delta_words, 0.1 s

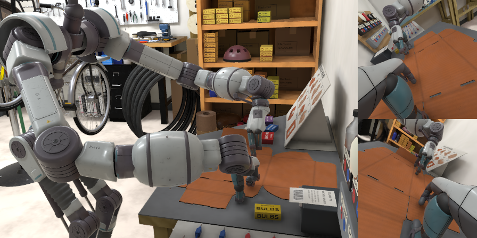R 179 587 978, 10 98 15, 52 -18 84, 26, tips 24 25 134, 25 88 135, 9 55 93. L 255 569 1243, 0 100 -1, 21 1 98, 59, tips 21 -3 153, 21 -110 155, 9 -54 93. Base. Camera 591, -2 32 95, 100 6 0

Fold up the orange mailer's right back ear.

R right 4 down 4 away 6 tipaway 1 close 15t501505499i500500500m500499500 L right 1 down 14 away 1 tipaway 0 close 2t500497500i500499500m500500500 B500500500
